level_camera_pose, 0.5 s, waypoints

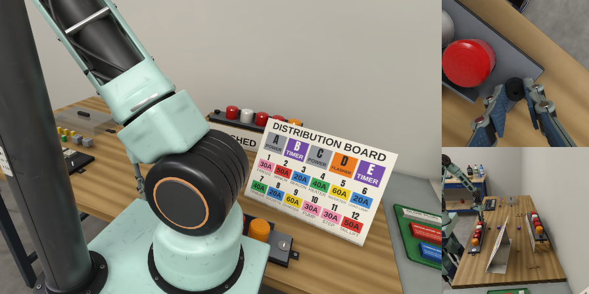R -170 507 604, 0 100 -1, -85 -1 -52, 24. Base. Camera 558, 4 49 87, 100 -8 0
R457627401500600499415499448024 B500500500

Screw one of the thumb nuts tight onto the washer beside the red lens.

R457627401500600499400500498019
